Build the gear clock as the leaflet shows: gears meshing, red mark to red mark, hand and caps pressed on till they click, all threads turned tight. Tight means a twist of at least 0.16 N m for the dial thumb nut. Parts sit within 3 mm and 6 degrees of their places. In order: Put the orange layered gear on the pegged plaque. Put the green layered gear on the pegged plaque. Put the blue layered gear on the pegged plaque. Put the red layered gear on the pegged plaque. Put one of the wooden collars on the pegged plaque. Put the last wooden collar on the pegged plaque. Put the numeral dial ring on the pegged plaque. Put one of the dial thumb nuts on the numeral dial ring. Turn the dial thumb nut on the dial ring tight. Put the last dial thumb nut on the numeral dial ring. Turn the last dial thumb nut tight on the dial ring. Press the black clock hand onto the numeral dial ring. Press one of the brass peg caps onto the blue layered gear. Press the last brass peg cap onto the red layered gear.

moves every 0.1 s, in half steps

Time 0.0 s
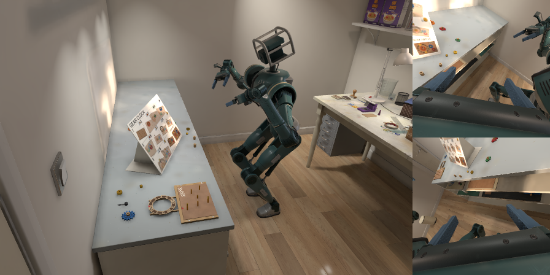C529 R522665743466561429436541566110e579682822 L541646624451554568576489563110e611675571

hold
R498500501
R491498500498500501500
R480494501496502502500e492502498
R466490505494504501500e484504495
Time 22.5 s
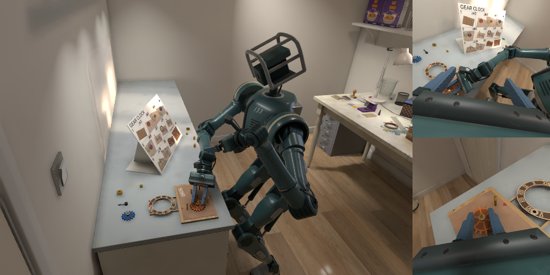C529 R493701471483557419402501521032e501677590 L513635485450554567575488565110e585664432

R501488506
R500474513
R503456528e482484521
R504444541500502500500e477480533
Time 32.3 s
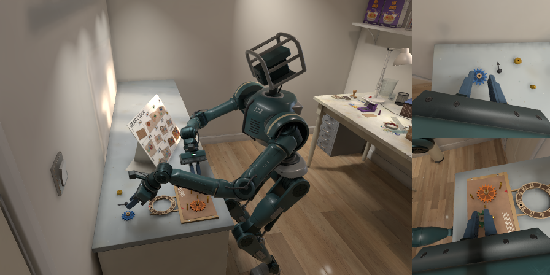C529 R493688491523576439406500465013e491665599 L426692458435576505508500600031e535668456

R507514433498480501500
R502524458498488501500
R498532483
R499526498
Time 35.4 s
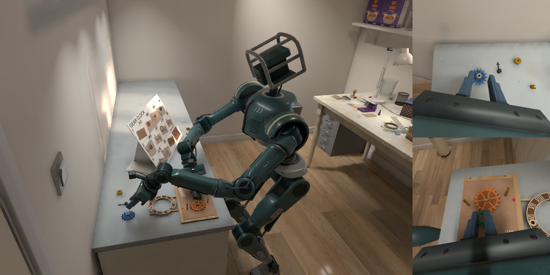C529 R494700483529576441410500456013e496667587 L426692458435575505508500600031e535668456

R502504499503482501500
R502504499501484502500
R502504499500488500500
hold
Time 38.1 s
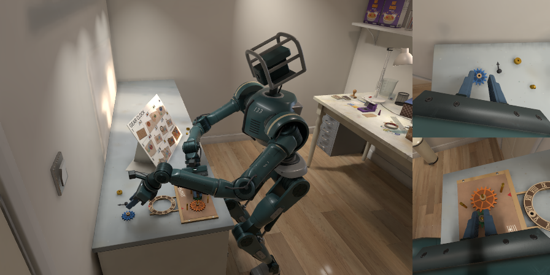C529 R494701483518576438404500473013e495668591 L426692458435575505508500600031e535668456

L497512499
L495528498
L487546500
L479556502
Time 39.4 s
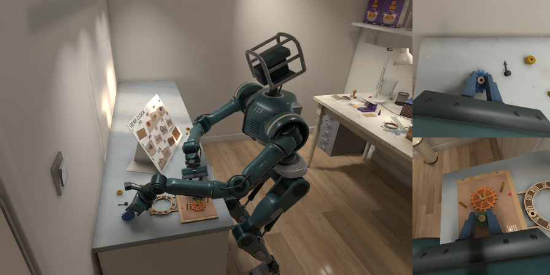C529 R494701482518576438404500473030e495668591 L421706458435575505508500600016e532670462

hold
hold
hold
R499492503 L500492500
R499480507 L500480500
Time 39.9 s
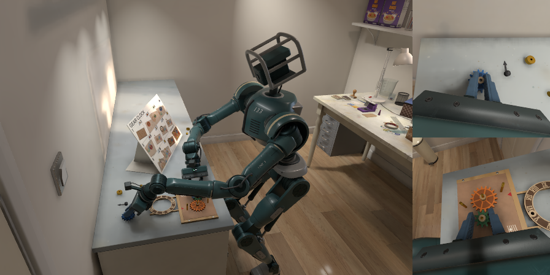C529 R494701483518576438404501473032e495668591 L421705458435576505508500600014e532669462

R495460516 L503460501
R491442525500502500500 L509438504
R490444544499508498500 L524436512500504500500
R487468566500518500500 L548454526500510500500
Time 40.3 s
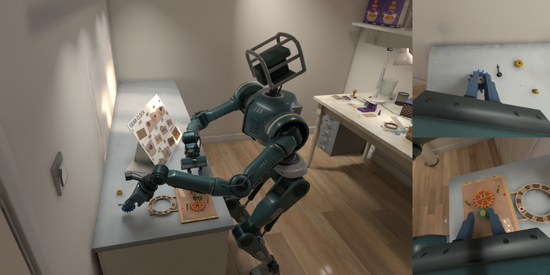C529 R492690489516576437403501476032e491664597 L424693459434575506509500600014e533667458

R484490585500526500500 L570476537500512500500
R483498595498530501500 L583490544502514499500
R481500601498532501500e506520604 L589496548502514499500e562528467
R480500603500532500500 L590498549501516497500
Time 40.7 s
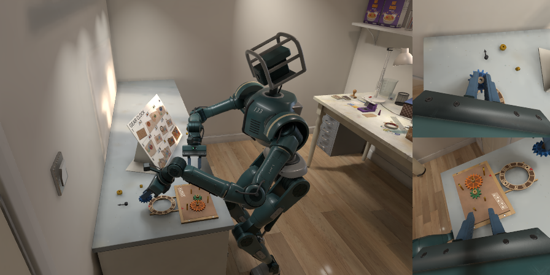C529 R488689510501575434400499498032e490667618 L441689469435575512518500598014e546672449

R480502603500532500500 L589500548499516498500
R480502606500532500500 L589500548500516500500
R480500606500534500500 L590500549502516499500
R479500604498534501500 L590498549502514499500
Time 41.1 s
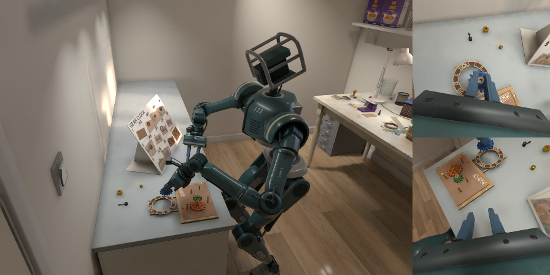C529 R483688533484575436403499524032e495668641 L460689479437575519530501595014e560675443

R480502603498532501500 L589498548502514499500
R481502605500532500500 L588498546501516497500
R480500606500534500500 L579504542501514497500
R478500607498534501500 L561512533500510500500
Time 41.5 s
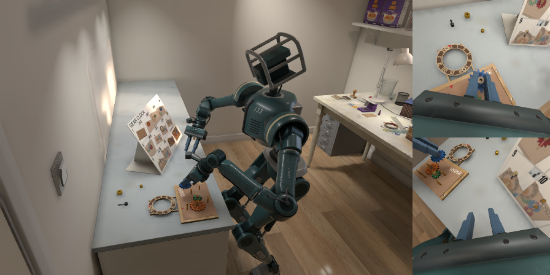C529 R479688557467574441412499548032e506665662 L479688489440576526539500592014e572673438

R481500608498532501500 L539520522500508500500
R481500608500532500500 L516526509
R481502608500534500500 L504524503
R481502608500534500500
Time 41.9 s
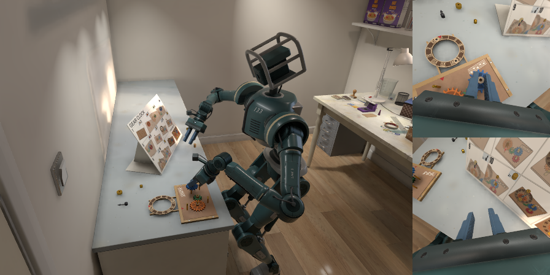C529 R474689581453573451427499568032e522655680 L484693492441575528543500590014e577673437

R481500608501534502500
R482500610499534503500
R483500609498532501500
R483498609500532500500
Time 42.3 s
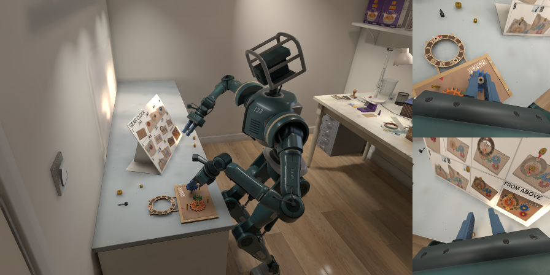C529 R470688605441572464446499584032e538637690 L484693492441575528543500590014e577674437

R482500611500534500500
R482500611498534501500e560436506
R482500610499534503500e550452500
R479500609501534502500
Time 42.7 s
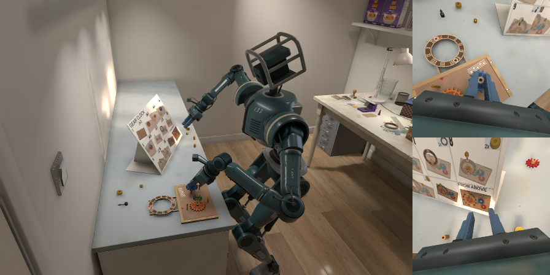C529 R466688629433571479470500595032e551622692 L484693492441575528543500590014e577674437

R473504607500532500500
R460502603500530500500
R445504593500526500500
R429506579501522502500
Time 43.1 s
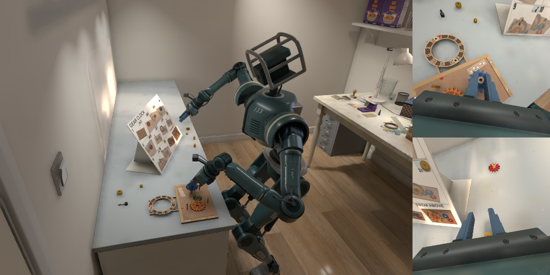C529 R457689652430571494492500600032e554619691 L484693492441575528543500590014e577674437

R417508560501518502500
R405508544500514500500
R400508529500508500500
R397510514
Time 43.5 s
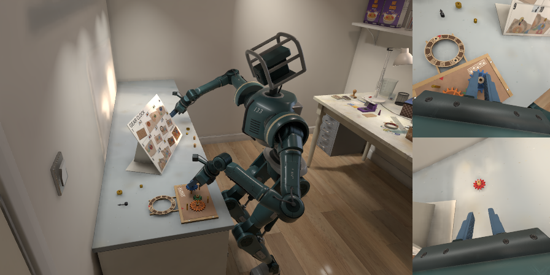C529 R437691663430571502503501600032e542632691 L484693492441576528543500590014e577674437

R396510506
R398508500
R418506499
R444504498
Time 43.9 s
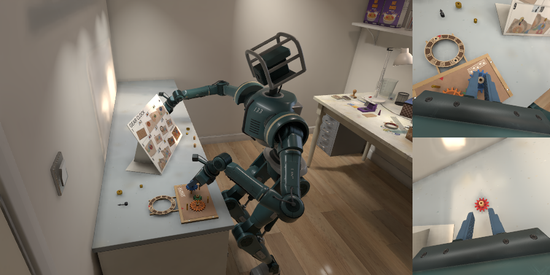C529 R416693664430571501503501600032e527649684 L484694492441576528543500590014e577674437

R468500499
hold
R496498497
hold
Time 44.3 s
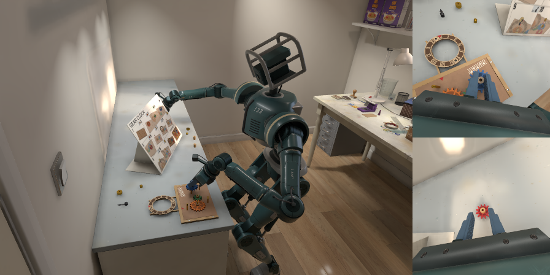C529 R412693664430571502503501600032e523651682 L484693492441576528543500590014e577674437

hold
L498502501502498499500
L495506503
L494510501502498499500
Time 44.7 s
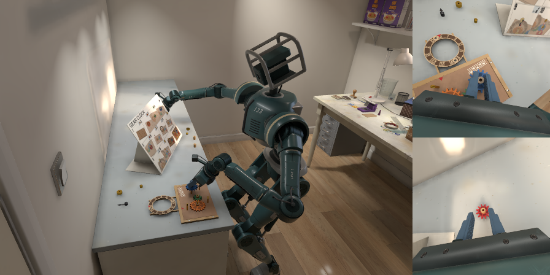C529 R412693664430571502503501600032e523651682 L484694493441576528542499591014e577674438

L496510500
L500510500
L500510500
L500510500
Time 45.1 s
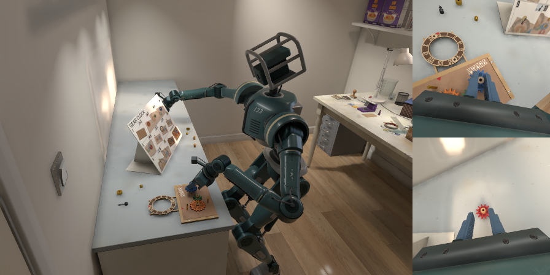C529 R412693664430571502503501600032e523651682 L483696493441576528541499591014e577675438

L500510500
L500512500
L500512500
L500512500
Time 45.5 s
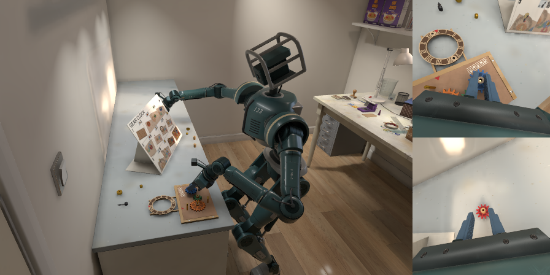C529 R412693664430571502503501600032e523651682 L483699493441576528541499591014e578676439

L500510500
L500510500
L500512500502500499500
L500512500
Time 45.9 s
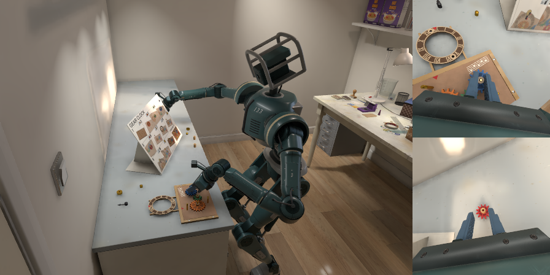C529 R412693664430571502503501600032e523651682 L483701493441576528541498591014e578677439

L500510500
L500508500
hold
hold
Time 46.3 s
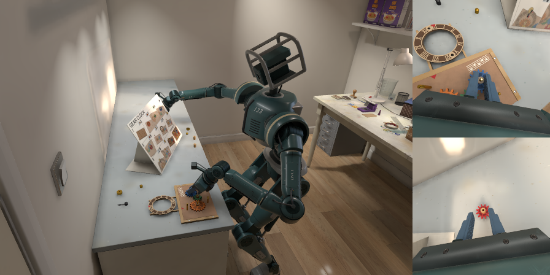C529 R412693664430571502503501600032e523651682 L483703493441575528541498591014e579677439

R492512502
R483524502
R478536501
R473540501
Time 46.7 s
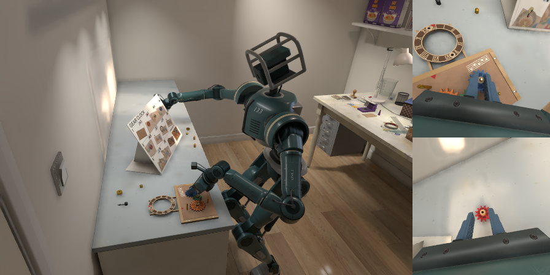C529 R409698664430571502503501600032e521654679 L483703493441576528541498591014e579677439

R475536500
R482528500
R492514502
R496504502
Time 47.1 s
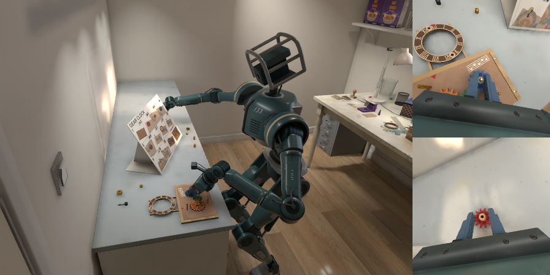C529 R404704664430571502503501600032e517658676 L483703493441576528541498591014e579677439

hold
hold
R500500500503500501468 L500500500500500500518
hold
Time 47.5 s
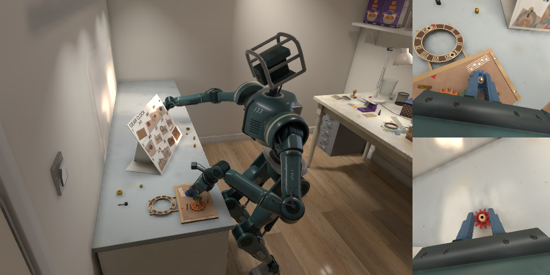C529 R404704664429571502503500600031e517658676 L483703493441576528541498591017e579677439

R502500499500500500500
hold
hold
hold
R500498500
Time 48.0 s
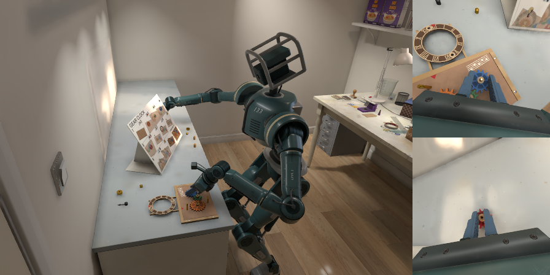C529 R404704664429571502503500600013e517658676 L483703493441576528541498591032e579677439

R500486500 L504490498
R500468500 L509476495
R508444502 L516454492
R522430507 L521442484500498500500
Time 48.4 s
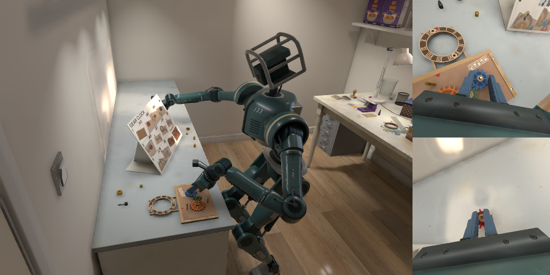C529 R405697664429571502503500600013e518655677 L485697492441575528541498591032e580674437

R550444512 L516450466500492500500
R576470519 L507466444500484500500
R594488523497500499500 L501478422500478500500
R603496522 L498484408498472501500
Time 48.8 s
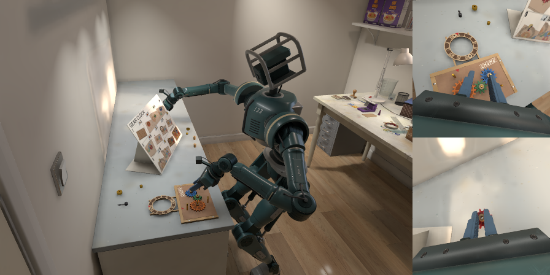C529 R420688668429571502503500600013e532644687 L487689480438575522531498595032e586665433

R605498519 L497486402497470499500
R605500514499498498500e582402517 L497486402499470498500
R606498498499494498500e575412505 L496486400500468500500
R601498478499488498500 L497484402498468501500
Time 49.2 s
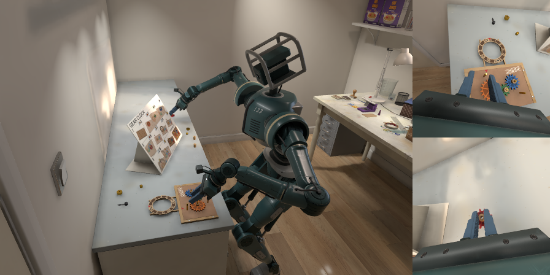C529 R443687671429571501501500600013e550623692 L487685458435576506507499600032e593655429

R589500450499482498500 L497486406498472501500
R575500428497476499500 L498488415498474501500
R557500408497472499500 L499490439499480498500
R542502396500470500500 L501494463499488498500
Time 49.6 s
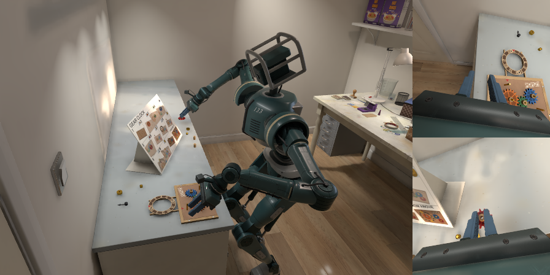C529 R460687656430571489484500599013e559614690 L487682440435576493488500599032e596649428

R528502392500470500500 L500498482
R523502390499470498500
R520500389500468500500
R518500390500468500500
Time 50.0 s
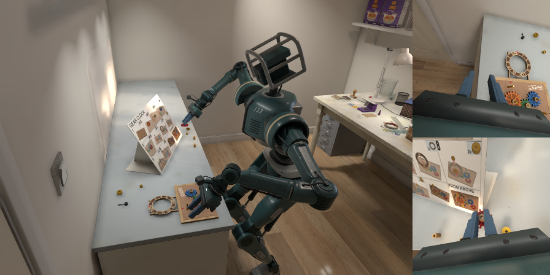C529 R466687632435571473462500592013e555619691 L487682437435576491486500599032e596648428

R518500390500470500500
R521500391498470501500
R521500391498470501500
R521502391499470498500
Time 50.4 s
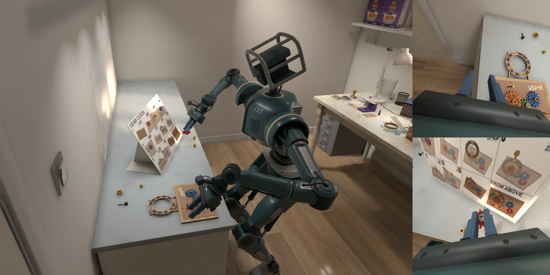C529 R471687607442571459442500581013e543631691 L487682437435576491486500599032e596648428

R521502391499470498500
R521498391500470500500
R521498391500470500500
R521500391500470500500
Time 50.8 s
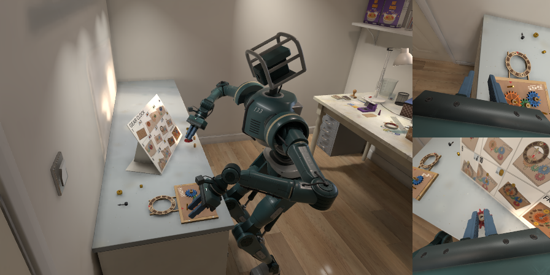C529 R476687583454571447425500566013e526651683 L487682438435576491486500599032e596648428

R524500392498470501500
R522500393498470501500
R522500393500470500500e429546418
R523500395500470500500e435534412
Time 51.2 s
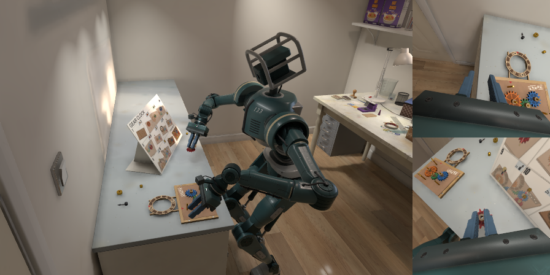C529 R481687559467571437412500547013e510665666 L487682438435576491486500599032e596648428

R523500395500470500500e442528409
R523500395500470500500
R524500396500470500500
R524500396498470501500
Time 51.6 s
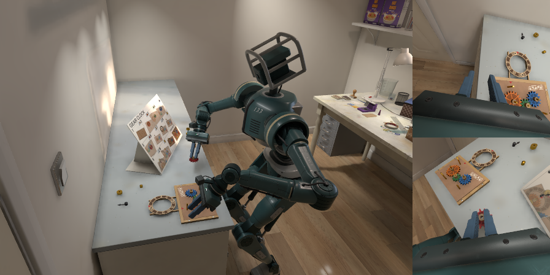C529 R486687536483571432403500525013e498670645 L487682437435576491486500599032e596648428

R524500396498470501500
R524500396500470500500
R521498396500472500500
R521500400498472501500
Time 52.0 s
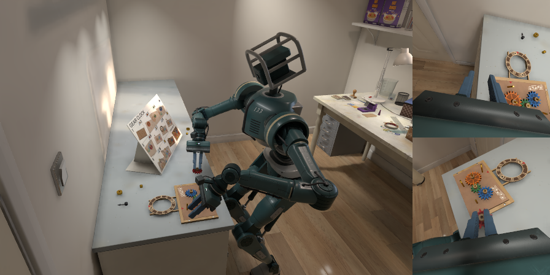C529 R492687512499571430400500502013e492671623 L487682438435576491486500599032e596648428

R519506417498476501500
R512514437500482500500
R506524465500490500500
R503528489
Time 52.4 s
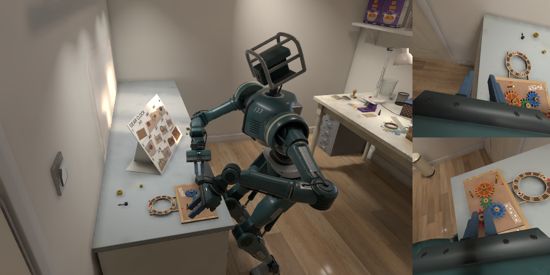C529 R495690498509571430401500487013e492670609 L487682437435576491486500599032e596648428

R500520500
hold
R498500501
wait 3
R498500501
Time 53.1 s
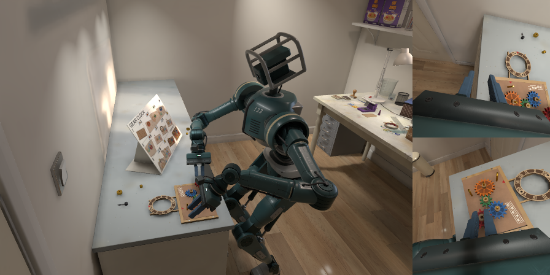C529 R495693498509571430401500487013e493672609 L487682438435576491486500599032e596648428

R496502502498500501500
R496506500
R500510500498500501500
R502510499
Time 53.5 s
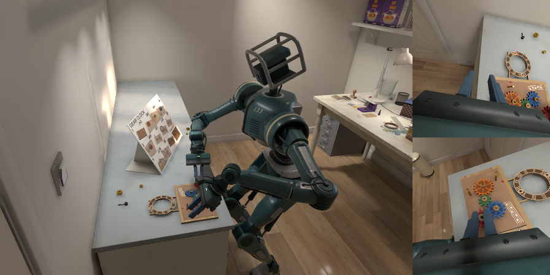C529 R495694498508570430401499487013e493672610 L487682438435576491486500599032e596648428

R500510500
R500512500
R500512500
R500512500
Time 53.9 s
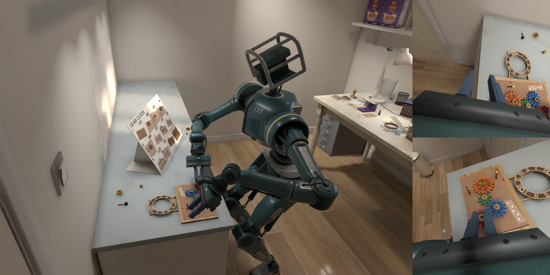C529 R495696498508570429401499487013e494674610 L487682438435576491486500599032e596648428

R500512500
R500512500
R500510500
R500512500
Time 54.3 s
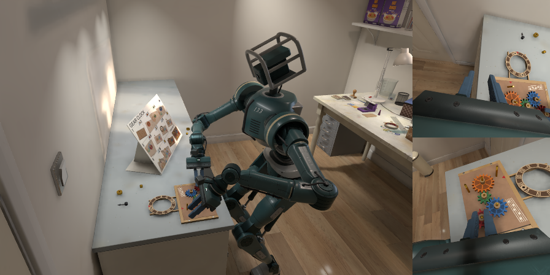C529 R495699498508570429401499487013e494675610 L487682438435576491486500599032e596648428

R500512500
R500510500
hold
hold
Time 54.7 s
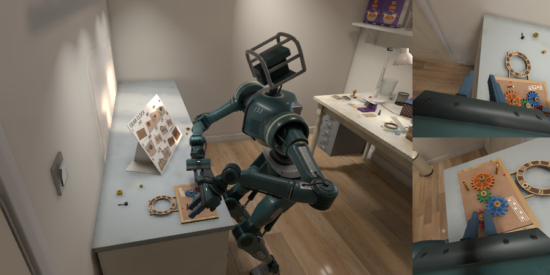C529 R495701498508570429401499488013e495675611 L487682438435576491486500599032e596648428

R500500500501500502519 L499500503
L500500516500502500500
R500498500500500500500 L501502536500508500500
R498486505 L501506565500516500500
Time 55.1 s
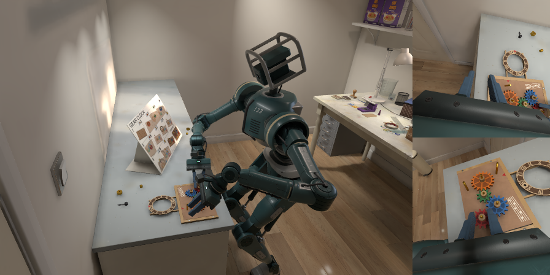C529 R495701498508571430401499488032e495675611 L487682441435576493489500599032e595649428

R499470514 L501508590500520500500
R496450527500502500500 L499506605501524502500
R494440540500504500500 L499506609501526502500
R487454561499512498500 L500508611500526500500
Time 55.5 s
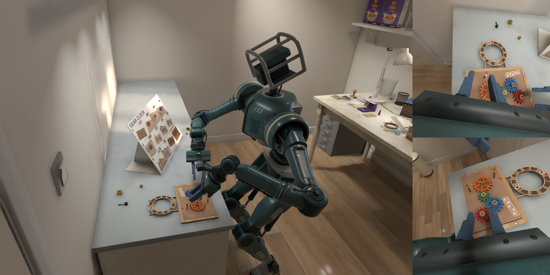C529 R494691504507570429401498489032e492671615 L487684464434575504507500600032e590659430

R479478584499520498500 L501508613500524500500
R475488597500526500500 L501508613500524500500
R475492602502528499500 L502508610500526500500
R473494603499528498500 L502506610500526500500
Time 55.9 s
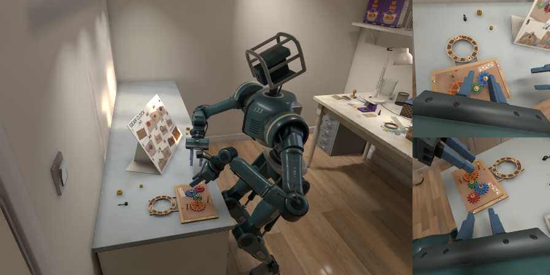C529 R489687524494570429400499508032e494671635 L487686489437575517526500597032e577671436

R472494605499528498500 L502506610500526500500
R472494605500528500500 L500508611500526500500
R474494604502528499500e543470597 L502508610500524500500
R474494604502528499500 L502508610501524502500
